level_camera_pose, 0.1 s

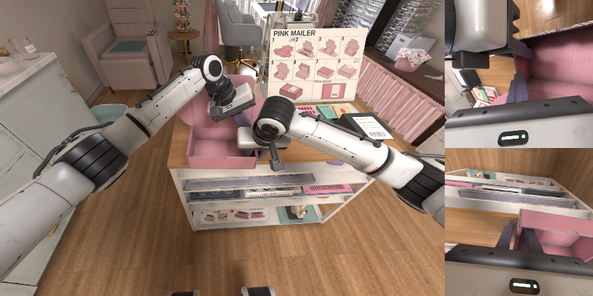R 103 457 380, -1 93 38, -100 0 -1, 30. L 96 405 433, 52 85 6, -86 52 4, 0. Base. Head -3 48. Camera 1182, 0 74 67, 100 0 0
R526614345499593538400500499030 L524601358552585506414552504000 B500500500 E500500

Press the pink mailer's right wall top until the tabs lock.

L524604359550586507413550503000
